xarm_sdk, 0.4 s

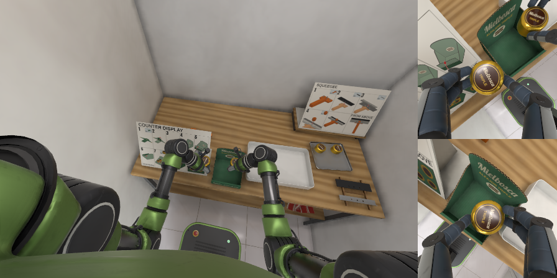R 492 -51 162, 38 21 -90, 68 -72 12, 52, tips 0 -35 145, 12 34 146, -12 34 147. L 449 113 202, 45 -20 -87, -66 -73 -18, 51, tips 0 34 145, 12 -35 147, -12 -33 147. Base. Head 12 58. Camera 100 15 1002, 52 11 -85, 21 -98 0
right.set_servo_cartesian([492.1, -51.1, 162.2, 172.5, -24.6, 46.4])
right.set_gripper_position(350)
right.move_thumb(0.0, -34.9, 145.0)
right.move_index(11.5, 34.2, 146.4)
right.move_middle(-11.5, 33.9, 146.8)
left.set_servo_cartesian([448.7, 113.2, 201.6, -168.5, -27.6, -47.5])
left.set_gripper_position(347)
left.move_thumb(0.0, 34.4, 145.0)
left.move_index(11.5, -35.2, 146.7)
left.move_middle(-11.5, -33.3, 146.6)
base.move(0.0, 0.0, 0.0)
head.move(11.9, 57.9)

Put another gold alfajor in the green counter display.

right.set_servo_cartesian([531.3, 15.4, 99.4, 175.9, -22.3, 45.2])
right.set_gripper_position(251)
right.move_thumb(0.0, -26.7, 143.7)
right.move_index(11.5, 27.6, 145.5)
right.move_middle(-11.5, 27.0, 145.8)
left.set_servo_cartesian([448.7, 113.1, 201.9, -168.5, -27.6, -47.5])
left.set_gripper_position(248)
left.move_thumb(0.0, 25.7, 143.5)
left.move_index(11.5, -28.0, 145.9)
left.move_middle(-11.5, -26.8, 145.6)
base.move(0.0, -0.2, 0.0)
